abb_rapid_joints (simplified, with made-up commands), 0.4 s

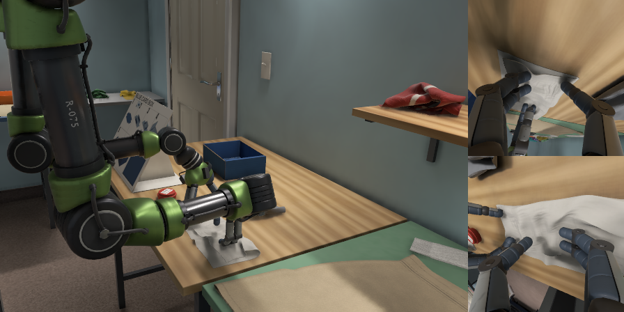R joints -6 -1 92 66 -83 93, 453 -17 29, 1 44 -90, -1 -90 -44, 42, tips 0 -30 145, 12 29 147, -12 29 146. L joints -9 -10 106 6 -54 -152, 464 94 20, 2 -42 -91, 98 20 -7, 46, tips 0 32 145, 12 -31 146, -12 -31 147. Torso joints 648. Base. Camera 22 -824 537, 47 82 -32, 87 -49 3
T_ROB_R: MoveAbsJ [-6.4,-1.3,91.6,66.0,-83.3,93.1], v10, fine, tool0;
T_ROB_R: g_MoveTo 42.1;
T_ROB_R: Set_thumb [0.0,-30.4,145.4];
T_ROB_R: Set_index [11.5,28.6,146.5];
T_ROB_R: Set_middle [-11.5,29.0,146.3];
T_ROB_L: MoveAbsJ [-8.8,-10.5,105.8,6.4,-53.6,-151.7], v10, fine, tool0;
T_ROB_L: g_MoveTo 46.1;
T_ROB_L: Set_thumb [0.0,32.1,145.3];
T_ROB_L: Set_index [11.5,-31.3,146.4];
T_ROB_L: Set_middle [-11.5,-30.8,146.5];
Set_torso [647.7];
Set_base [0.0,0.0,0.0];

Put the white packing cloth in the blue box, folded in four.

T_ROB_R: MoveAbsJ [-7.9,-1.2,91.2,66.9,-81.2,93.6], v20, fine, tool0;
T_ROB_R: g_MoveTo 52.4;
T_ROB_R: Set_thumb [0.0,-33.0,145.4];
T_ROB_R: Set_index [11.5,36.1,146.7];
T_ROB_R: Set_middle [-11.5,38.2,147.3];
T_ROB_L: MoveAbsJ [-8.7,-10.4,105.3,6.4,-53.6,-151.8], v10, fine, tool0;
T_ROB_L: g_MoveTo 49.2;
T_ROB_L: Set_thumb [0.0,34.9,145.8];
T_ROB_L: Set_index [11.5,-32.2,146.7];
T_ROB_L: Set_middle [-11.5,-30.3,146.6];
Set_base [0.2,0.1,0.0];
